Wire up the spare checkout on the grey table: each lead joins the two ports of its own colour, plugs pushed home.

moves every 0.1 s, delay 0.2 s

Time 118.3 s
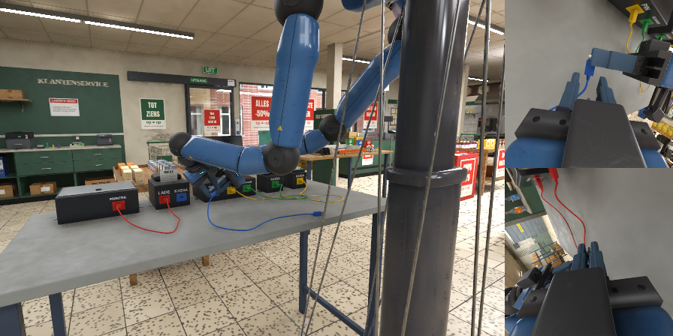C508 R461560502428557461550582527009e573500496 L464555492531577556572443540032e519517427

L501503502
L502506505
L504509507
L504511508500501500500
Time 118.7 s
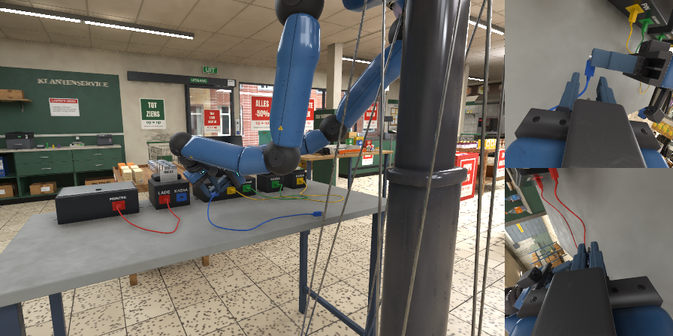C508 R461560502428557461550582528009e573500496 L464556493531577556572443540032e519517427

L504509507
L503506505
hold
hold
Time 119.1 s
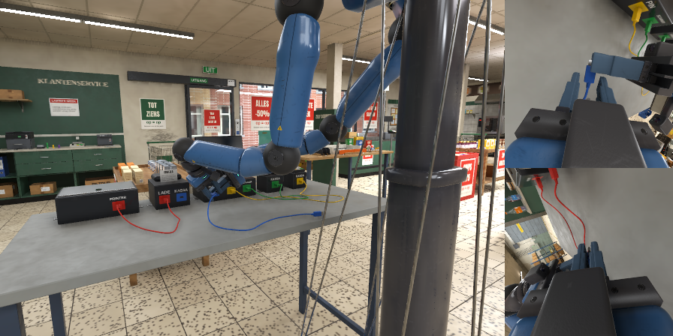C508 R461560502428557461550582528009e573500496 L466560496531577555572443539032e519517428

L500500500500500500468
hold
hold
hold
hold
